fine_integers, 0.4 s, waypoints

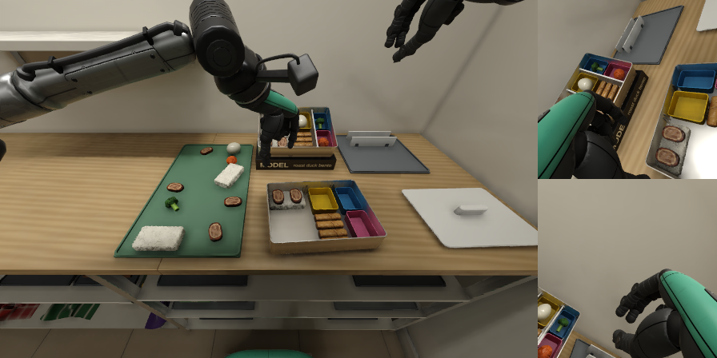R 526 -221 362, 57 0 -82, 82 0 57, 14, tips 15 32 124, 24 62 126, 7 62 125, -10 40 66, -21 40 59. L 472 -25 189, 1 0 -100, -77 64 -1, 46, tips 15 -5 124, 15 -88 126, 6 -43 74, -10 -40 66, -22 -39 60. Base. Head 0 34. Camera 153 -1 401, 74 0 -67, -1 -100 0
52619,-22094,36183,18781,18686,5881,1449,1495,3213,12428,2385,6163,12574,662,6161,12490,-1012,3994,6605,-2148,3951,5920,47244,-2533,18922,-13233,28433,-107,4567,1456,-496,12444,1496,-8789,12556,620,-4337,7428,-1027,-3994,6641,-2175,-3875,5985,0,0,0,-61,5907

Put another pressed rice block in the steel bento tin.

52636,-22082,36191,18784,18687,5876,1495,1489,3118,12456,2389,6212,12577,653,6092,12574,-1019,4037,6564,-2125,3956,5917,51243,2526,19466,-19189,24821,-127,4564,1449,-499,12445,1499,-8810,12556,629,-4314,7412,-1034,-4039,6616,-2140,-3919,5972,-9,7,1,-48,5896
